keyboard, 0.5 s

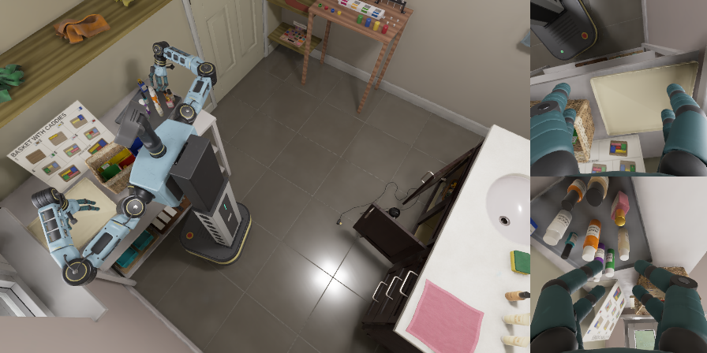R -653 1237 1201, -35 87 -34, 69 0 -72, 37, tips 19 -26 131, 19 27 131, -19 26 131, -19 -26 131. L -844 1188 413, -3 100 4, -76 0 -66, 112, tips 19 66 131, 19 -66 131, -19 -66 131, -19 66 131. Base. Camera 2210, -3 90 44, 100 3 0

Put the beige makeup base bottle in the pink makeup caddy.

R> d4 f50 w37 e10
